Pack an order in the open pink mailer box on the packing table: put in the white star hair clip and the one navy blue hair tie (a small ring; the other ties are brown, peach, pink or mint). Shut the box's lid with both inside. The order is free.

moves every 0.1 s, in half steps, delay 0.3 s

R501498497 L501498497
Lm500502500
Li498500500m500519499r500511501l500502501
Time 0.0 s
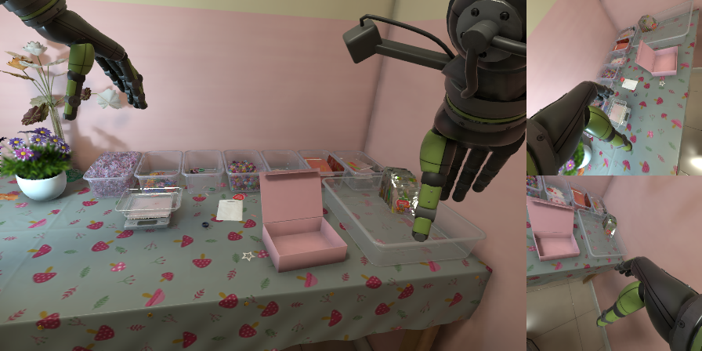C525 R551539322500600499556500583096t515488623i521606624m504606625r487607622l472604602e577519243 L439525368501600500444501417096t515512623i521394624m504394625r487393622l472396602e358491314

Li496500500m500544485r500542494l502524507
Li495500500m501556462r502564467l506554496
Lm502542456r503552448l507562468
Li498500500m502518468r502525456l504538454
Ll502512462
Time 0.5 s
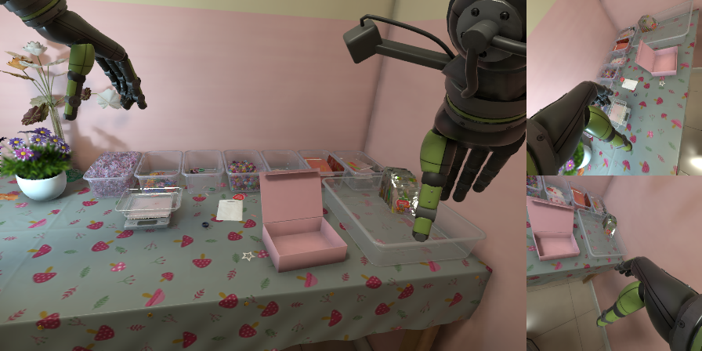C525 R551539322500600499556500583096t515488623i521606624m504606625r487607622l472604602e577519243 L439525368501600500444501417081t515512623i517394624m504438610r488436614l474422609e358491314

Lm501501494r500500495l500500484
Lt500499500i500501500m500500495r500499495l501500494
L502502499504500498500t500489501i499511501
L505512504506502494500t500486501i500512501
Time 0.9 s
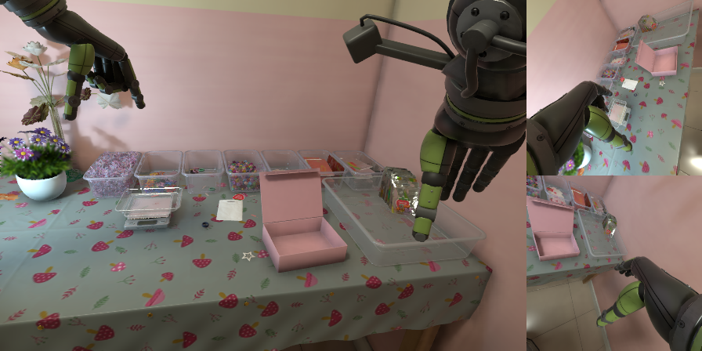C525 R550539322500600499556500583096t515488623i521606624m504606625r487607622l472604602e577519243 L439525368501600500444501417072t515512623i516395624m506456577r490461570l478461561e358491314

L511530512512506489500t500486499i500515495
L517546523521508484500t500489493i500513488
L521556527528510481500t500487485i500514483
L524562528529512478500t501489485i501511488
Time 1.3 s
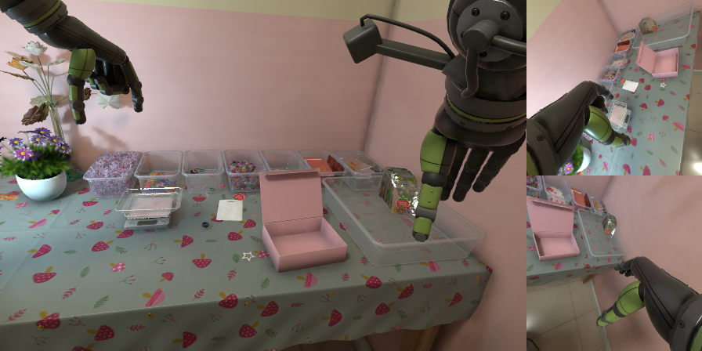C525 R550539322500600499556500583096t515488623i521606624m504606625r487607622l472604602e577519243 L440528370505600505443507418051t515499624i515409624m506456574r490460567l479461559e356496315

L524564528529512478500t501489489i501510494
L525566530527510479500t501495495i501503499
L527570533525510480500t500496498i500501499
L525572534525512482500t500494498i500503498m500501499r500500498l500500499
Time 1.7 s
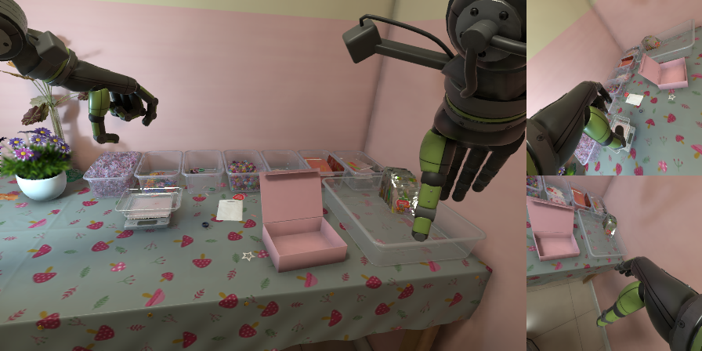C525 R550539323500600499556500583096t515488623i521606624m504606625r487607622l472604602e577519243 L446541377522595524439532427028t516484608i516425608m506456574r490460567l479461559e353524317

L528570535512514493500t500497500i500502500m500501500r500500499l500500501e521554500
L531568538496516509500t500496499i501506499m500500499r500500499l500500499e539532531
L533562541486518521500t500500501i500500501m500500501r500500501l500500501e560532550
L537570544482518525500e576540553
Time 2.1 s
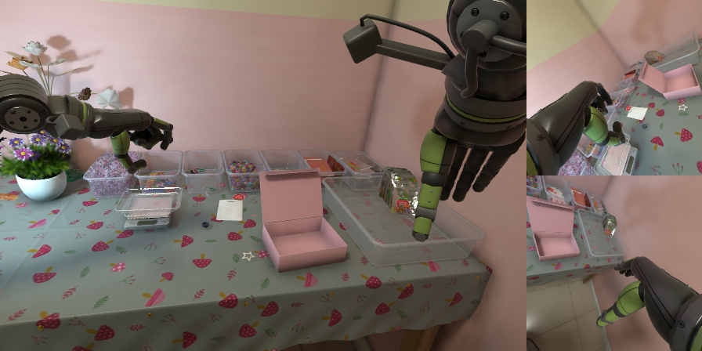C525 R550539322500600499556500583096t515488623i521606624m504606625r487607622l472604602e578519243 L452557386535587534437549439020t516478606i517429607m506457573r490460565l479461559e357545316

L540574545482520525500e587538553
L540578545482520525500
L540576545482520525500
L540576545482520525500
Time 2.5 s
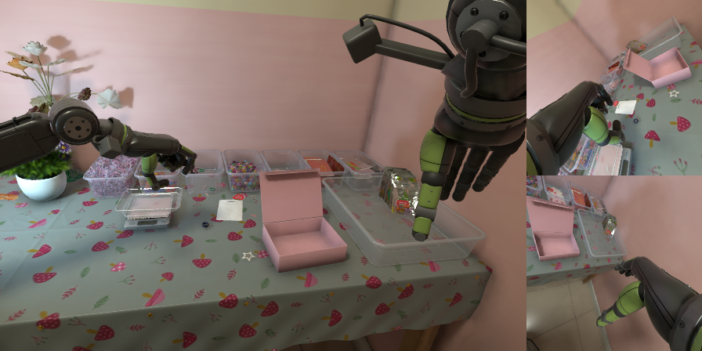C525 R551539323500600499556500583096t515488623i521606624m504606625r487607622l472604602e577519243 L460575397521596517421527445020t516477607i517429608m506457574r490460566l478461560e373553327

L536568538484518522500
L527550529489512517500
L517532518493508513500
L510518510497504506500
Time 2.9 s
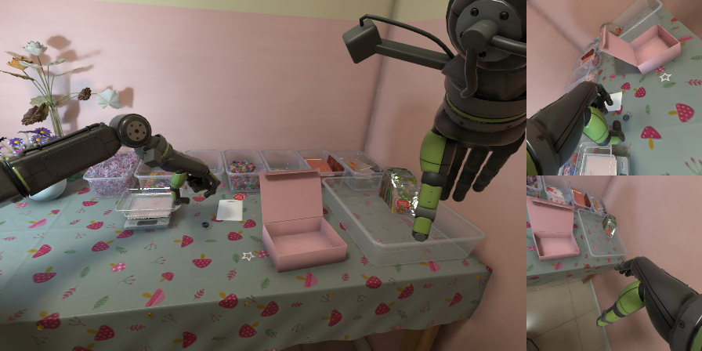C525 R551539323500600499556500583096t515488623i521606624m504606625r487607622l472604602e577519243 L467592406505600503411506454020t516477607i517429608m506457574r490460566l478461560e395556336

L504508503499502503500
L500500500
hold
hold
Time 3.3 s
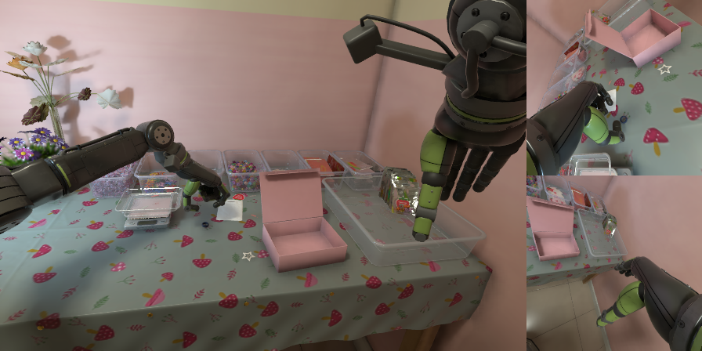C525 R550539322500600499556500583096t515488623i521606624m504606625r487607622l472604602e577519243 L469596408500600500410500457020t516477607i517429608m506457574r490460566l478461560e404555339

hold
hold
hold
L501494497
L500494496
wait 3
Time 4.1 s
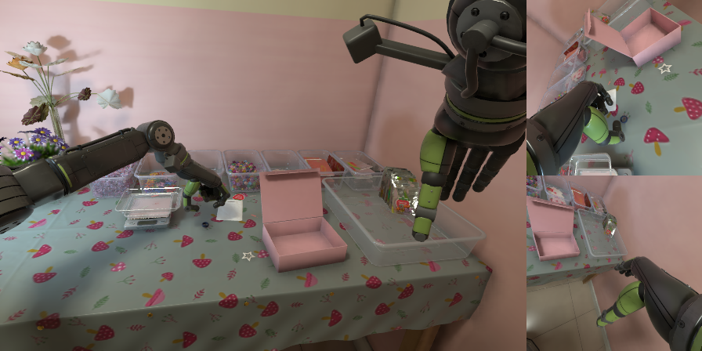C525 R550539322500600499556500583096t515488623i521606624m504606625r487607622l472604602e577519243 L469595409500600500410500457020t516477607i517429608m506457574r490460566l478461560e404555339

L498512501
L496528502
L496538502
L497538499
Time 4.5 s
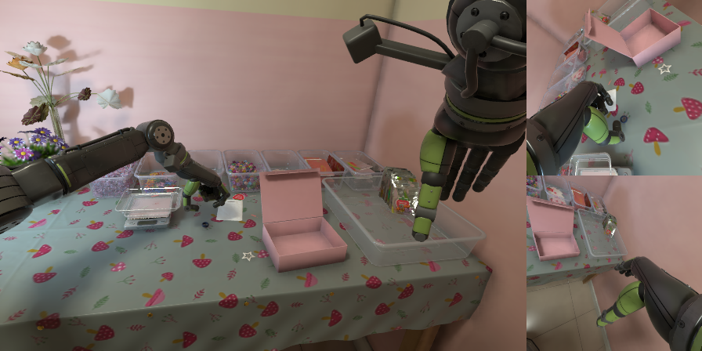C525 R550539322500600499556500583096t515488623i521606624m504606625r487607622l472604602e577519243 L468596409500600500410500456020t516477607i517429608m506457574r490460566l478461560e404555339

L499534498
L499526498
L501516497
L501508497
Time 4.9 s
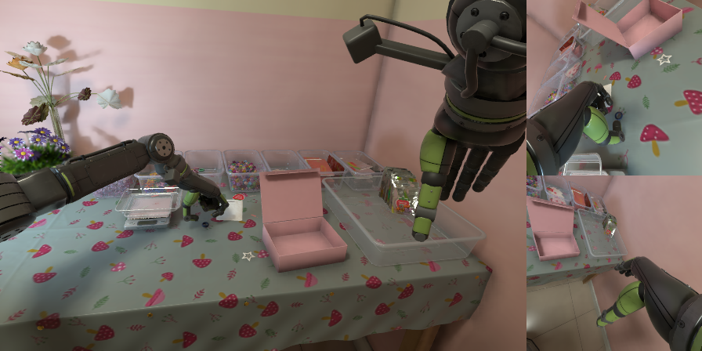C525 R550539322500600499556500583096t515488623i521606624m504606625r487607622l472604602e577519243 L467605409500600500410500456020t516477607i517429608m506457574r490460566l478461560e405558338

hold
hold
hold
L501500497
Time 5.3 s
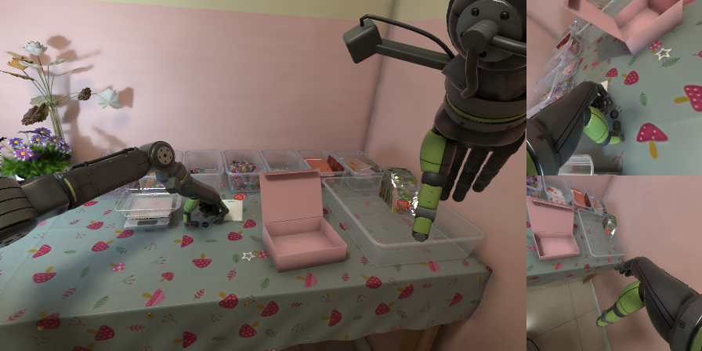C525 R550539322500600499556500583096t515488623i521606624m504606625r487607622l472604602e577519243 L468608410500600500410500456020t516477607i517429608m506457574r490460566l478461560e406559337

L501504497
hold
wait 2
L498500496
L498502496
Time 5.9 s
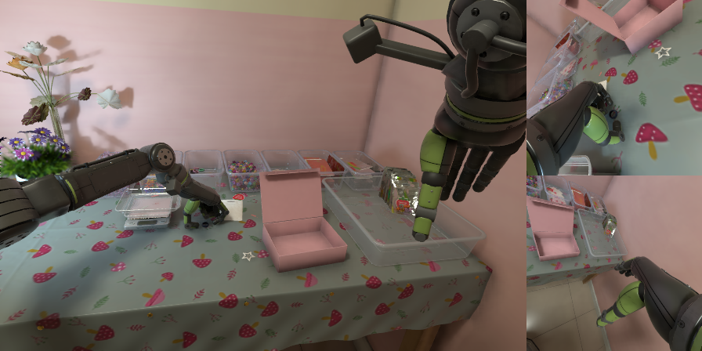C525 R551539322500600499556500583096t515488623i521606624m504606625r487607622l472604602e577519243 L468609410500600500410500456020t516477607i517429608m506457574r490460566l478461560e406559337

L499502498
hold
hold
Lt501495500i500504501
L498498496
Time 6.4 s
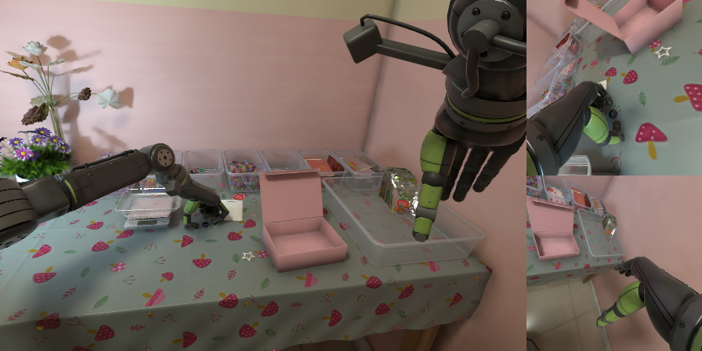C525 R551539322500600499556500583096t515488623i521606624m504606625r487607622l472604602e577519243 L468609410500600500410500456020t516478607i517429607m506457574r490460566l478461560e406559337

Li501505500
Li501505500
Lt500499499i500505500
L501498497t500503499i500505500
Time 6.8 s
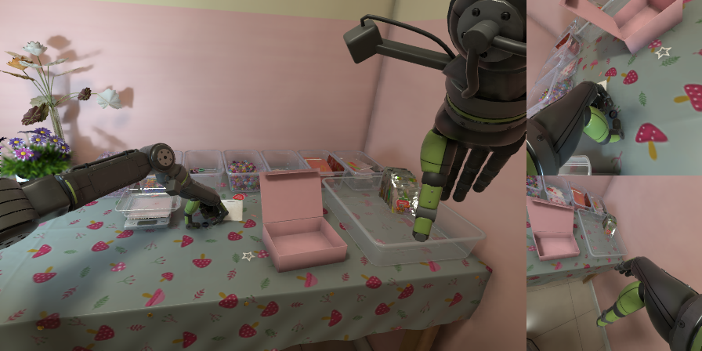C525 R551539322500600499556500583096t515488623i521606624m504606625r487607622l472604602e577519243 L468609410500600500410500456014t517473607i517432608m506457574r490460566l478461560e406559337

Li500505501
Lt500503500i501505500
Li501505500
Li501505500
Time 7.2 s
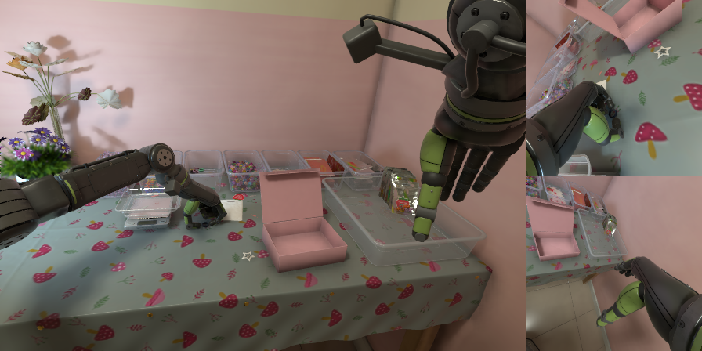C525 R550539322500600499556500583096t515488623i521606624m504606625r487607622l472604602e577519243 L468609410500600500410500456012t517475606i518439608m506457574r490460566l478461560e406559337

Li500505500
Li500504500
Li500505500
Lt500499500i500501500
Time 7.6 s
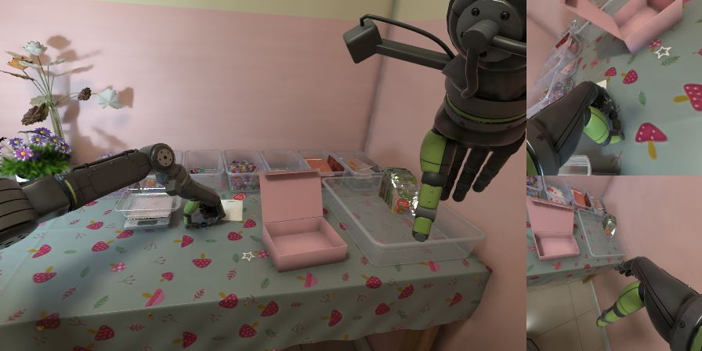C525 R550539322500600499556500583096t515488623i521606624m504606625r487607622l472604602e577519243 L468609409500600500410500456010t517476606i519445608m506457574r490460566l478461560e406559337

Lt500496499i500502498m500500498r500500498l501500498
Lt500495499i500502498m500500497r500500497
Lm500500497r500500497l501500497
L501488497t500497500i500502500m500500497r500500497l501500497
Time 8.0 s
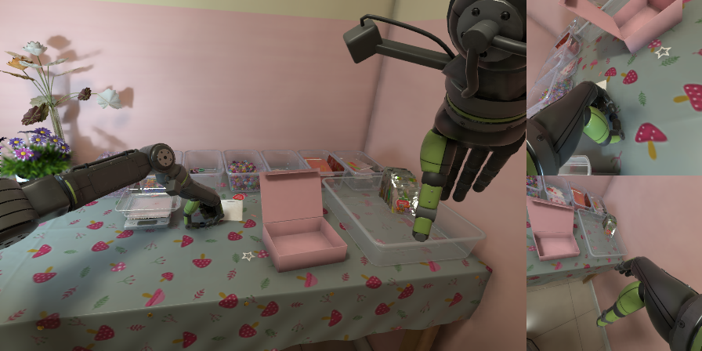C525 R551539322500600499556500583096t515488623i521606624m504606625r487607622l472604602e577519243 L468609409500600500410500456007t517474606i519447607m506457574r490460566l479461559e406559337

L501478497i500502500m500500497r500500497
L504470498t500496501i500500502m500500503r500500503l500500503
L507468496t500496501
L518458491t500496501
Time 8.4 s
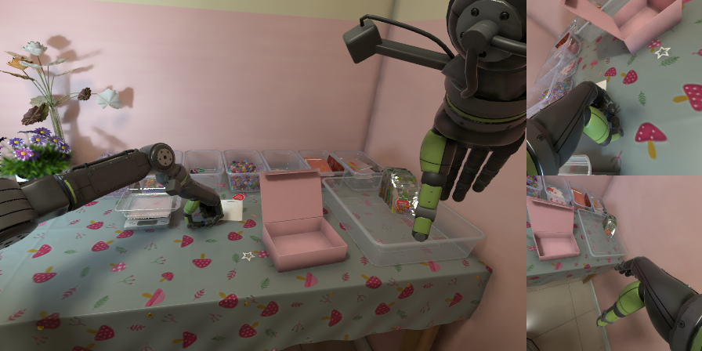C525 R550539322500600499556500583096t515488623i521606624m504606625r487607622l472604602e577519243 L468607409500600500410500457001t517469605i520450606m506457570r490460562l479461556e406559337

L518464491t500495500
L511482494t500495500
Lt500495500
Lt500495500
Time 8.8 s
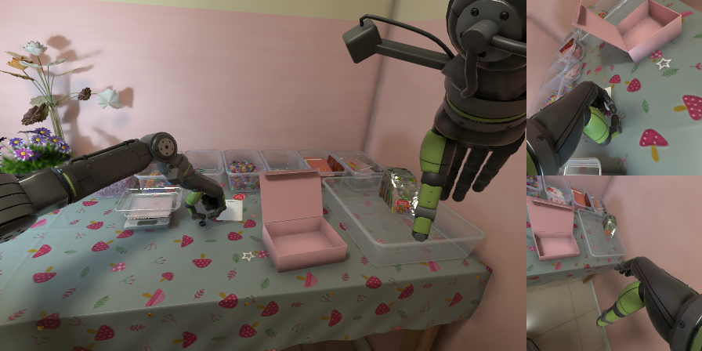C525 R551539322500600499556500583096t515488623i521606624m504606625r487607622l472604602e577519243 L470600408500600500410500457000t517465607i519449608m506457574r490460566l479461559e406557338

Lt500498500i499498500
L496492502t500512500i498485500
L489482508t499517500i497481499
L482476514t500514499
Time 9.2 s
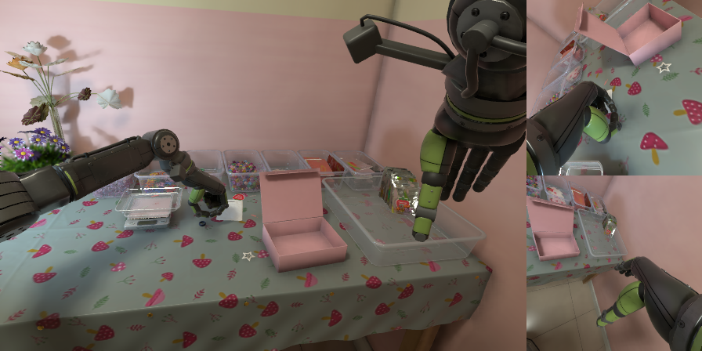C525 R551539322500600499556500583096t515488623i521606624m504606625r487607622l472604602e577519243 L471600408500600500410500456000t517460607i519448608m506457574r490460566l479461560e406557338

L483474516t500508500
L486480512t500503500
L492488506t500502500i500499500
L496492502
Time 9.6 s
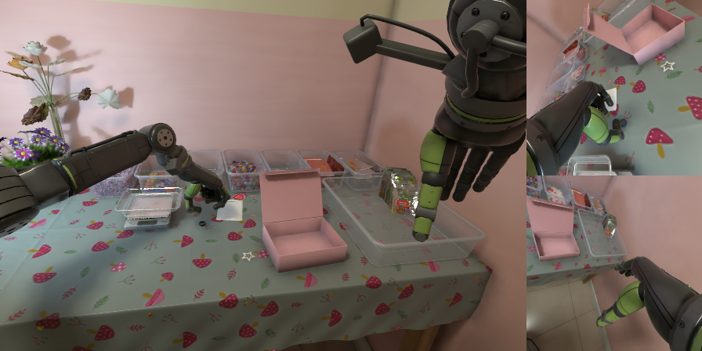C525 R550539322500600499556500583096t515488623i521606624m504606625r487607622l472604602e577519243 L467596412500600500410500456019t517476607i517429607m506457574r490460566l479461560e406555340

hold
hold
hold
hold
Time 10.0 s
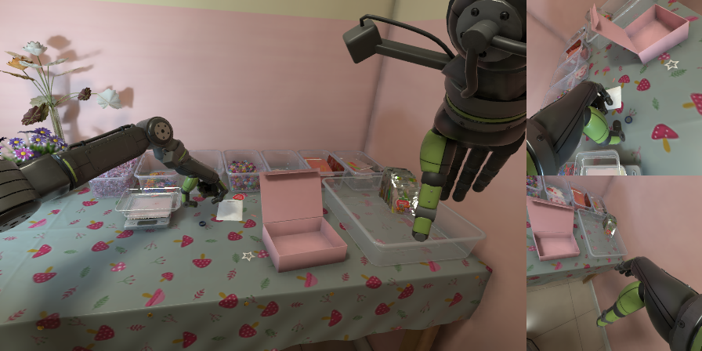C525 R550539322500600499556500583096t515488623i521606624m504606625r487607622l472604602e577519243 L467595413500600500410500456020t517478606i517428607m506457574r490460566l479461560e406554340

L500510496
L500522496
L498538496
L498548496
L498544496
L500530496
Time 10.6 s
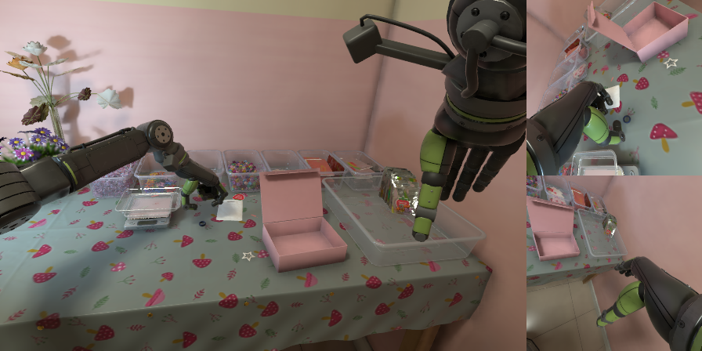C525 R550539322500600499556500583096t515488623i521606624m504606625r487607622l472604602e577519243 L466600412500600500410500456020t517478606i517428607m506457574r490460566l479461560e407555339

L501520497
L501518497
L498512496
L498508496
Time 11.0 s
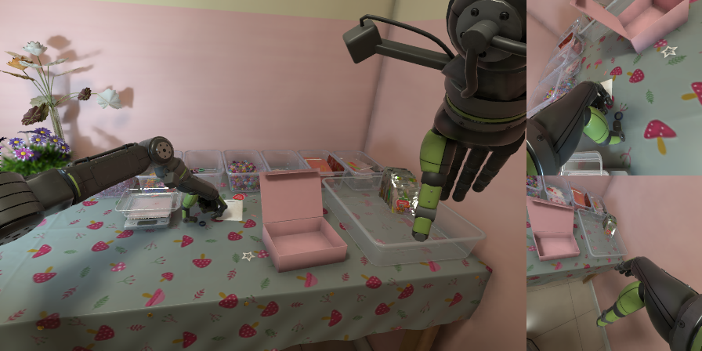C525 R550539322500600499556500583096t515488623i521606624m504606625r487607622l472604602e577519243 L466607412500600500410500456020t517478606i517428607m506457574r490460566l479461560e408558338

Li500500501
hold
Li500500502
hold
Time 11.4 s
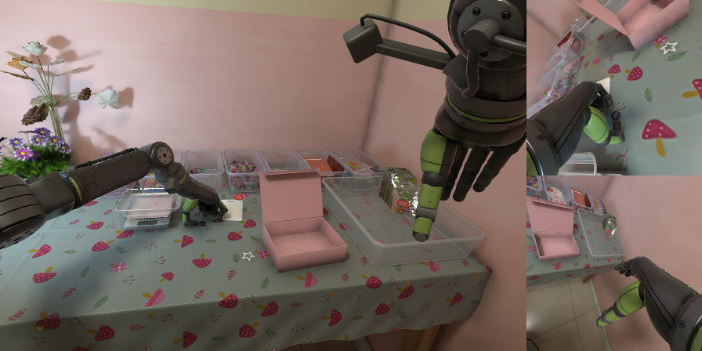C525 R551539322500600499556500583096t515488623i521606624m504606625r487607622l472604602e577519243 L466609412501600500410501456020t517478606i517429607m506457574r490460566l479461560e409558338

Lt500495501i500504502
L498504496t500495500i500504501
L497504495i500504501
L497504495i500505501
Lt500498500
Li500504500
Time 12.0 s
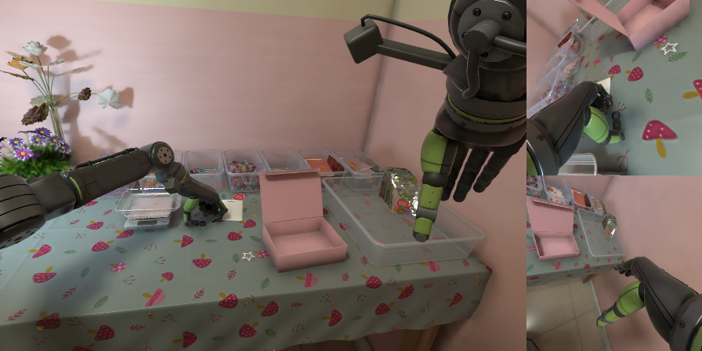C525 R551539322500600499556500583096t515488623i521606624m504606625r487607622l472604602e577519243 L467609413501600500410501456014t517474606i517432607m506457574r490460566l479461560e409558338

Lt500498500i500505500
Lt501497500i501505500
Lt500497500
Lt500497500i500504501
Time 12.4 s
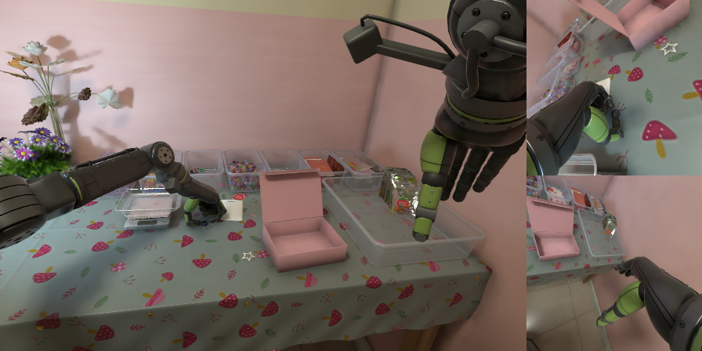C525 R551539322500600499556500583096t515488623i521606624m504606625r487607622l472604602e577519243 L467609412501600500410501456010t517472606i518436607m506457574r490460566l479461560e409558338

Lt500497500i500504501
Lt500501500i500501500
Lt501498498i501502498m500500499r500499498l500500499
Lm500500497r500500497l501500497
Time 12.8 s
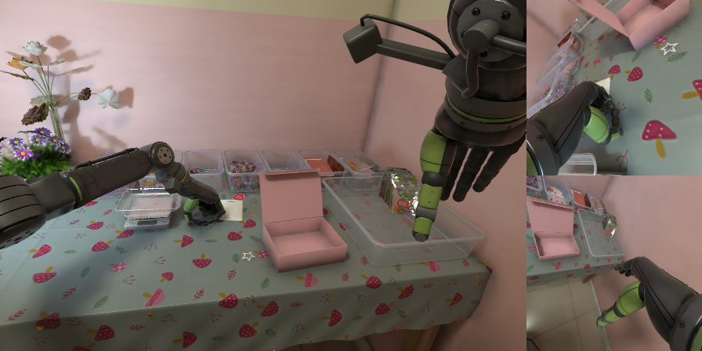C525 R551539322500600499556500583096t515488623i521606624m504606625r487607622l472604602e577519243 L467609412501600500410501456005t517469607i518440608m506457574r490460566l479461560e409558338

Lt500496498i500503499
Lt500497499m500500497r500500497l501500497
Lm500500497r500500497l500500497
L496500497m500500497
L496494497m500500497r500500497l500499498
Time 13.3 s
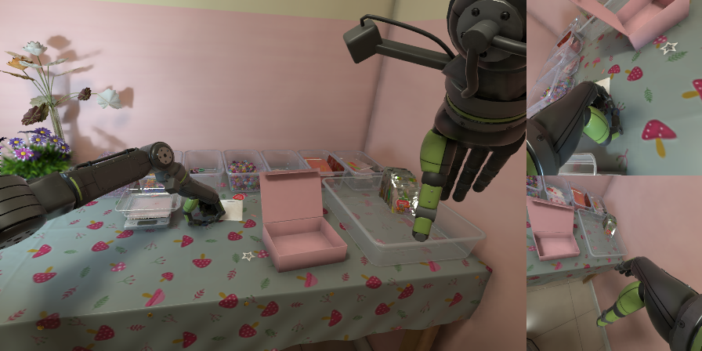C525 R550539322500600499556500583096t515488623i521606624m504606625r487607622l472604602e577519243 L466609412501600500410501456005t518468606i518440607m506457571r490460563l479461557e408559338

L499484498
L503474496i501504498m500500497r500499498l500499499
L508466494
L521454489m500499498l500499499
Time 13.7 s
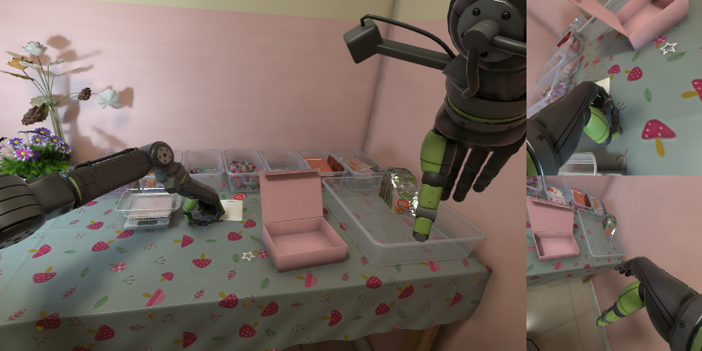C525 R551539323500600499556500583096t515488623i521606624m504606625r487607622l472604602e577519243 L466608412500600500410500456004t518467606i518439608m507457567r490460560l479460554e408558338

L536440483r500499499
L552428475
L563428464
L574442452t499498499r499499499
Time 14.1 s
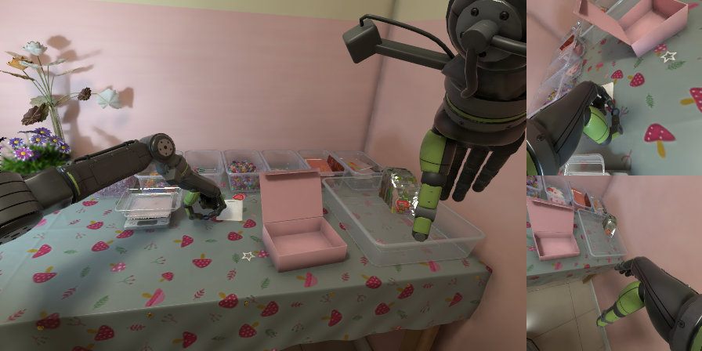C525 R550539322500600499556500583096t515488623i521606624m504606625r487607622l472604602e577519243 L469601411500600500410500456005t518467606i518439607m507456565r490459559l478459553e408556339

L579460440
L581480430
L580492428e529510496
L579498435e538506498
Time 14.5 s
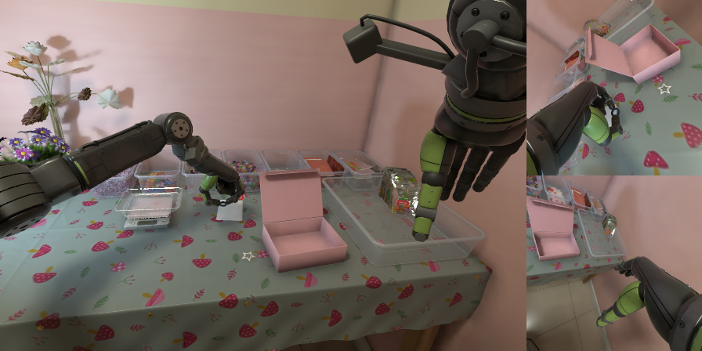C525 R551539322500600499556500583096t515488623i521606624m504606625r487607622l472604602e577519243 L483588403500600500410500456005t518467606i518439607m507456564r490458558l478459553e412555340

L582496450
L590498477500500500500
L594500507
L592510508
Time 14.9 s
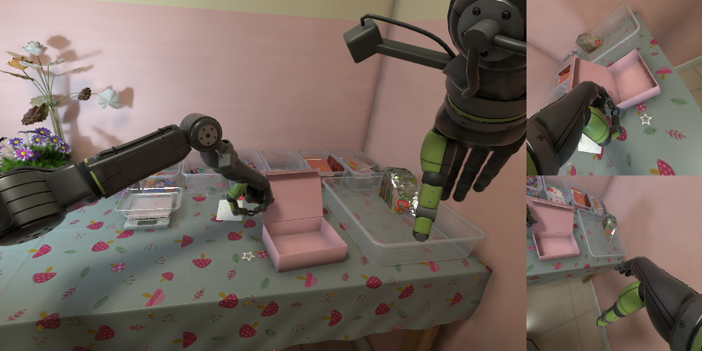C525 R551539322500600499556500583096t515488623i521606624m504606625r487607622l472604602e577519243 L501587388500600500410500457005t517467606i518439607m507456564r490458557l478459552e420557339

L588518494
L569518486
L546514485
L523508488
